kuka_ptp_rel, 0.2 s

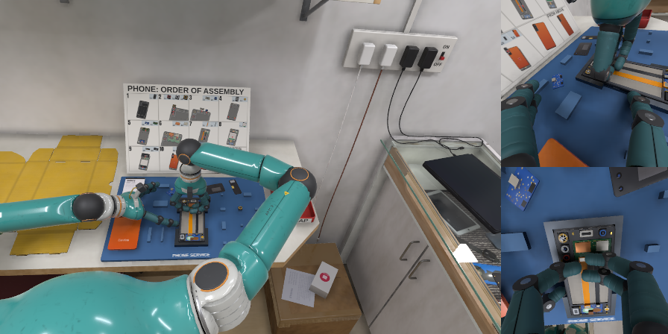R joints 103 72 -72 110 95 -87 158, 483 -208 20, -1 -1 -100, -11 -99 1, 1, tips 0 -13 130, 12 9 131, -12 3 128. L joints 88 43 -66 115 -143 43 -58, 502 -126 37, 42 -76 -49, -91 -39 -17, 126, tips 0 74 146, 12 -74 147, -12 -74 147. Torso joints 399. Base. Camera -247 -166 849, 73 -21 -65, -19 -98 11

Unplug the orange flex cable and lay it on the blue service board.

R: PTP_REL {A1 0.14, A2 -0.04, A3 0.09, A4 -0.31, A5 0.14, A6 -0.19, A7 -0.24}
R: GRIP(0.5)
R: SET_thumb({thumb_x 0.0, thumb_y -2.4, thumb_z 1.0})
R: SET_index({index_x 0.0, index_y 1.4, index_z 0.3})
